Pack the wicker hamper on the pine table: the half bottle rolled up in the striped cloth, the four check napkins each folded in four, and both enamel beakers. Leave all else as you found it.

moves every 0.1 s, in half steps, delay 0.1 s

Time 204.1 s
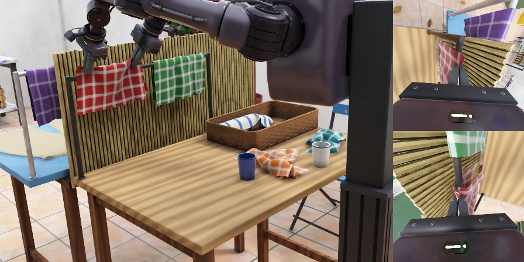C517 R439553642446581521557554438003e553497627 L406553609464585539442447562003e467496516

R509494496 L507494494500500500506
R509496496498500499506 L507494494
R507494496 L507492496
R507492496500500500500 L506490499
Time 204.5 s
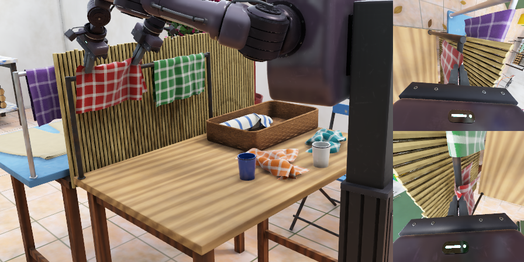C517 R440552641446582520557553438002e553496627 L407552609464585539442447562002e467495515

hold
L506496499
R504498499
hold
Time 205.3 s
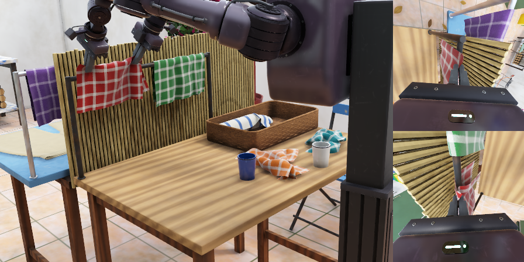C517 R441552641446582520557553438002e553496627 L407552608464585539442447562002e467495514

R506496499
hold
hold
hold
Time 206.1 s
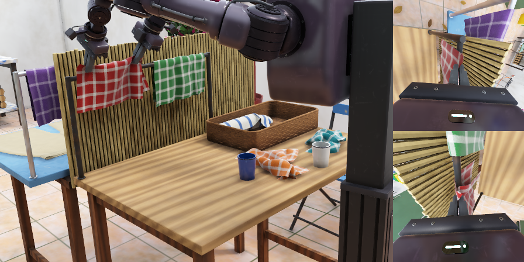C517 R441551641446582520557553438002e554495628 L407552609464585539442447562002e467495514

hold
hold
R511494493500500502490 L508492492500500502490
R519490487503500503500 L515488486503500503500
R527484478505500505500 L523482476505500505500e492492463
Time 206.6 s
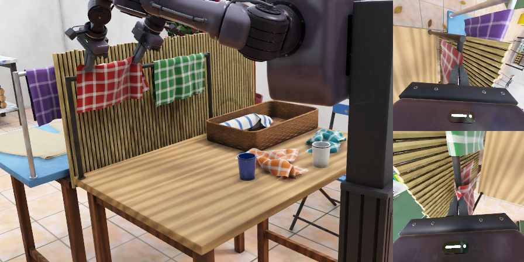C517 R441551640446581520557554438002e554495628 L408551608463584539442446562002e467495513

R534482471506500507500 L529482470506502507500e492492453
R537490466508500508500 L533490467506502509500
R537500468508500508500 L533502467508500508500
R534510471508500508500 L531510469510500508500
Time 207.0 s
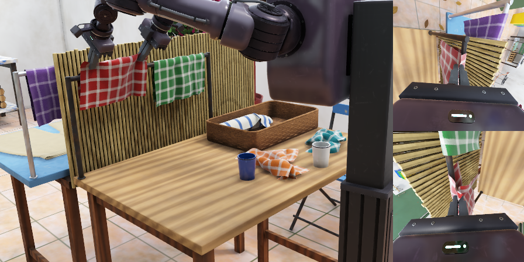C517 R448548634442577525554560441002e561493634 L413549602459580543446440559002e465493501

R534518471508500508500 L531518469508500508500
R533524469508500508500e513502511 L531524469508500508500
R532526473508500508500 L532526471508500508500
R531530477508500506500 L531530476508500506500
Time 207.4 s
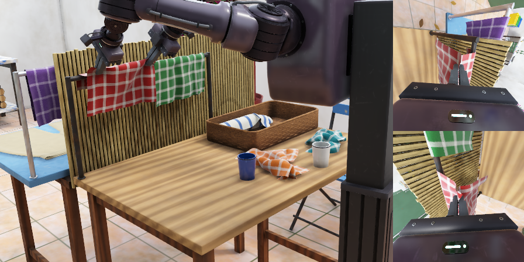C517 R454552627437572530550567445002e566493638 L419552595454574549450433555002e463497487

R531538484505500505500 L528536482505500505500
R526544489505500503500 L526542489505500505500
R525546494503500503500 L525546492e498516490
R524546496503500503500 L523546494503500503500
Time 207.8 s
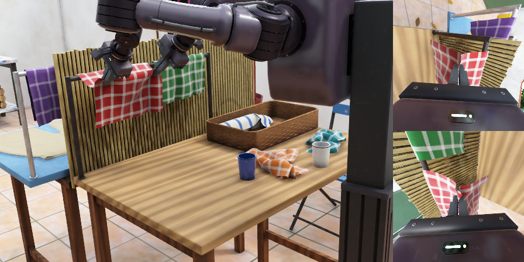C517 R460561623434568533547571449002e568496640 L425561591451570552453428551002e463502480

R526546495 L524544496
R525542500502500501500 L525544500
R525542508 L524540506500502502500
R527538518e518516514 L525536516
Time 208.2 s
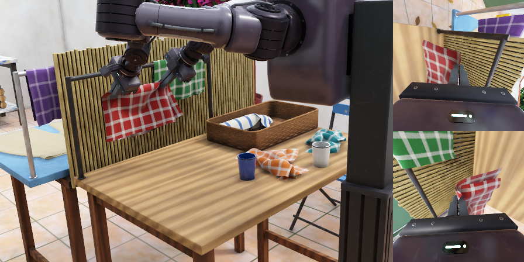C517 R465571623433566534546573450002e569501642 L430571590450568553453427550002e462505479

R527534526498500500500e527510516 L527534524500500498500
R529528532498498499500 L528530530497500497500
R530528536495500497500 L528528536497500497500e496500555
R528528538495500497500 L528528538497500497500
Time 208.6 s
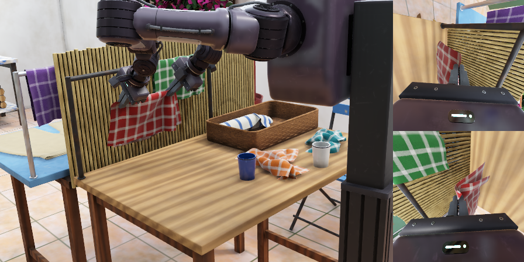C517 R471579628433566534547573450002e575504646 L435579595451569553453428551002e461508485

R528528538497500497500 L528526536496500499500
R528528536497500497500 L528526536495500497500
R528528536495500497500 L526526537497500497500
R526526537495500497500e527506509 L526526537497500497500
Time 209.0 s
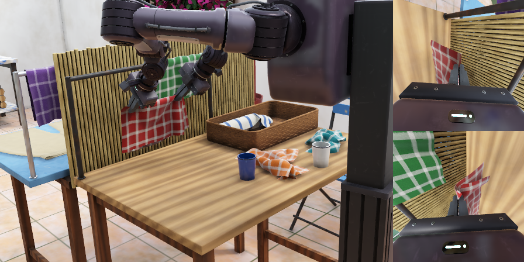C517 R476586637435569532549570447002e583507650 L441586603453572551452431553002e461509498

R526526539497500497500 L526526537497500497500
R523524540497500495500 L522526538495500497500
R519526541495500495500 L519526541495500495500
R515524542495500495500 L515524542495500495500
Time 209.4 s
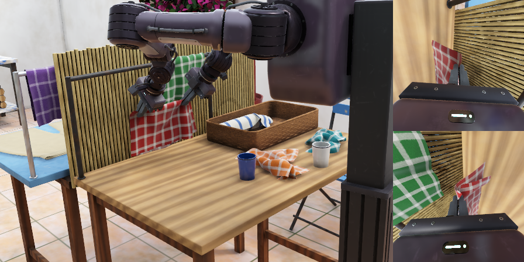C517 R482592645437572529551566445002e589509652 L446592612455575549450434555002e462512509

R515524542495500495500 L514522538495500495500
R510518532495500497500 L510516530497500497500e516506545
R507510521497500497500 L507510519497500497500e511504536
R504502507 L504502507
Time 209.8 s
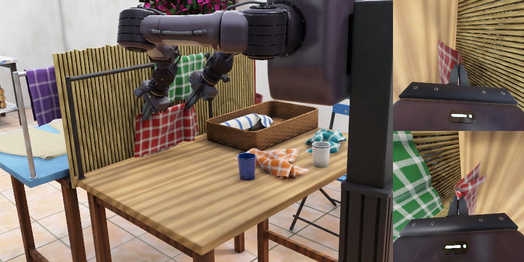C517 R484598655440575526553562442002e593511653 L449598621458578546447438558002e465515520

hold
hold
hold
hold
